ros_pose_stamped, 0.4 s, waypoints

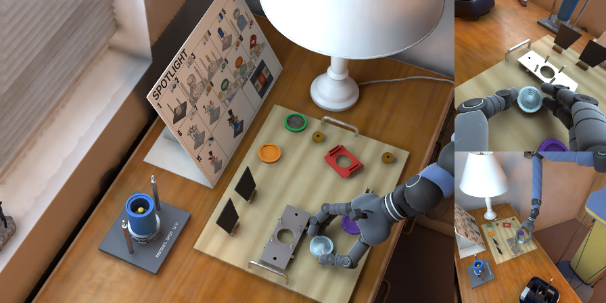R 531 -380 795, 63 32 -71, 57 -81 14, 43, tips 0 -33 176, 15 29 177, -15 34 178. Base. Camera 406 408 2222, 24 -53 -81, -92 -39 -1
pose: {position: {x: 0.5305, y: -0.3803, z: 0.7947}, orientation: {x: -0.871, y: -0.306, z: -0.379, w: 0.051}}
gripper: {position: 0.0428}
thumb: {thumb_x: 0.0000, thumb_y: -0.0335, thumb_z: 0.1760}
index: {index_x: 0.0152, index_y: 0.0292, index_z: 0.1773}
middle: {middle_x: -0.0152, middle_y: 0.0344, middle_z: 0.1779}
base: {forward: 0.0000, left: 0.0000, turn_left: 0.000}

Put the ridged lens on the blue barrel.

pose: {position: {x: 0.5306, y: -0.3797, z: 0.8157}, orientation: {x: -0.872, y: -0.306, z: -0.379, w: 0.052}}
gripper: {position: 0.0271}
thumb: {thumb_x: 0.0000, thumb_y: -0.0290, thumb_z: 0.1750}
index: {index_x: 0.0152, index_y: 0.0276, index_z: 0.1771}
middle: {middle_x: -0.0152, middle_y: 0.0283, middle_z: 0.1769}
